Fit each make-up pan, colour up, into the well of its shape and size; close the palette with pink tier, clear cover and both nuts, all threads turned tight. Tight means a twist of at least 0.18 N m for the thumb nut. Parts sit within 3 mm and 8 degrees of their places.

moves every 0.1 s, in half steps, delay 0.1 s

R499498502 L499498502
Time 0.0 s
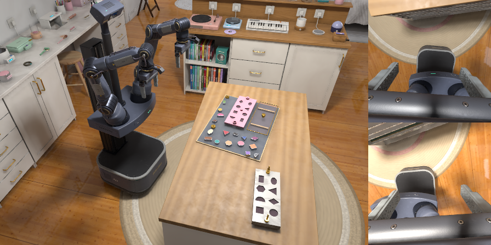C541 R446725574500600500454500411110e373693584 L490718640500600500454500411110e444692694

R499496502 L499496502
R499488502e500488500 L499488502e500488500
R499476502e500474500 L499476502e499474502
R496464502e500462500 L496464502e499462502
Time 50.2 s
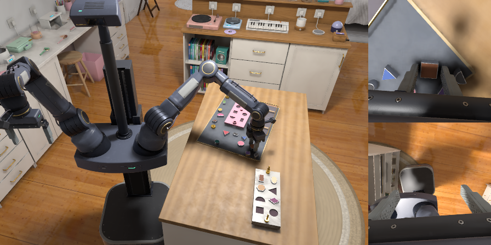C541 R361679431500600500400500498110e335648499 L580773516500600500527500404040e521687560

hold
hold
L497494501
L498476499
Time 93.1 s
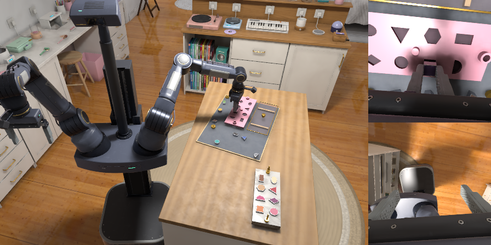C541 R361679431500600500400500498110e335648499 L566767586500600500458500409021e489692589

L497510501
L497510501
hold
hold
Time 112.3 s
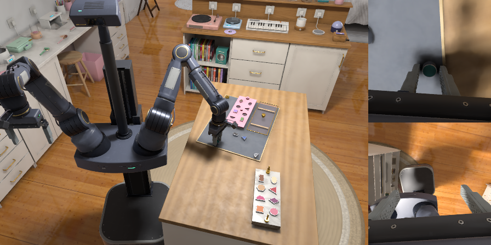C541 R361679431500600500400500498110e335648499 L534773526500600500440500420034e490672574

L500498500
hold
hold
L500496500
L500478500
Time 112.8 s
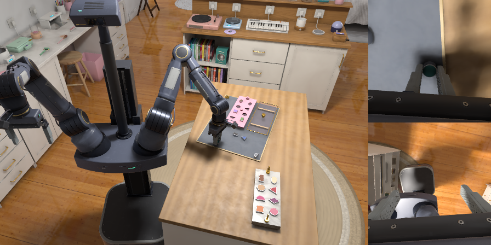C541 R361679431500600500400500498110e335648499 L534773526500600500440500420024e490671574

L503458507e473494509
L517450534e463504522
L533456565
L546468585
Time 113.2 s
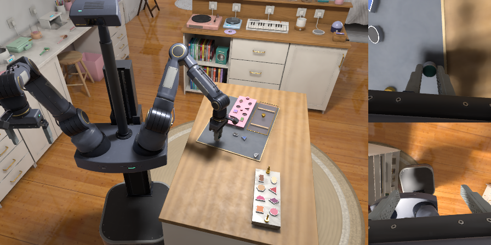C541 R361679431500600500400500498110e335648499 L537765530500600500440500420024e483672577

L550478594
L550486597e491528525
L551490595e500530523
L553492597e506530520
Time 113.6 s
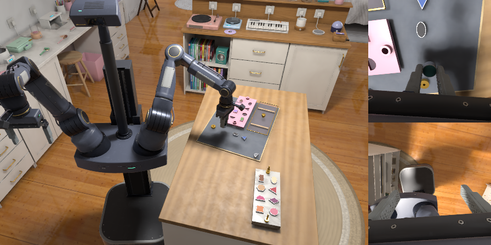C541 R361679431500600500400500498110e335648499 L547760551500600499440499420024e480678583

L553494597e513530517
L552496598
L552500598
L553502597
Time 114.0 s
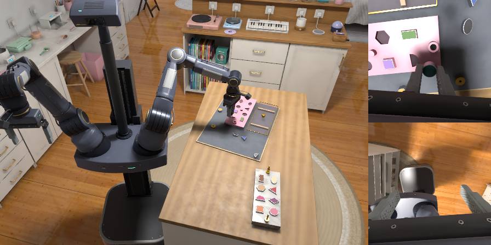C541 R361679431500600500400500498110e335648499 L558760571500600499440499420024e484685586

L553504597
L550508590
L545512580
L533516561
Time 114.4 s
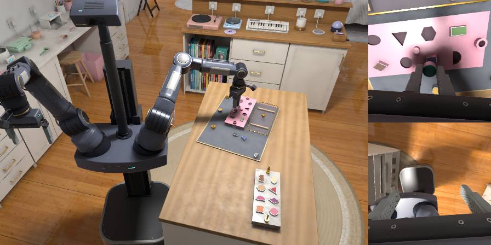C541 R361679431500600500400500498110e335648499 L569761591500600499440499420024e492693588

L518518535
L508510514
hold
hold
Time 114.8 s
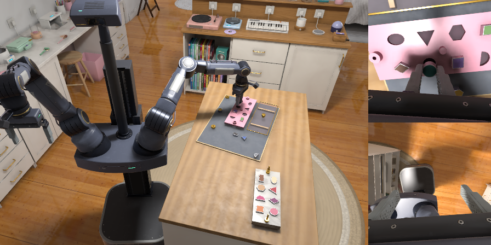C541 R361679431500600500400500498110e335648499 L572764598500600500440500420024e495696588

hold
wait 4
L497510498
L497520498
L497520501
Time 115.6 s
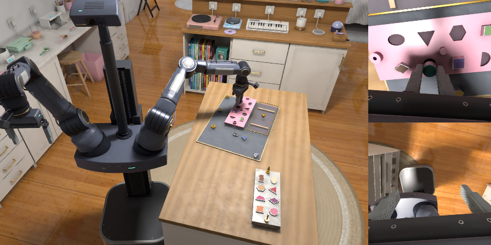C541 R361679431500600500400500498110e335648499 L572766598500600500440500420024e495697588

L500512500
L498508499
L498508499
L498506499
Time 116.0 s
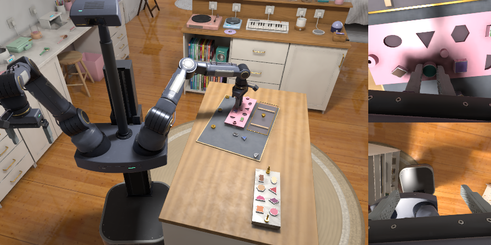C541 R361679431500600500400500498110e335648499 L572769598500600500440500420024e495698589

hold
hold
L498498499500500500510
L498498499500500500506
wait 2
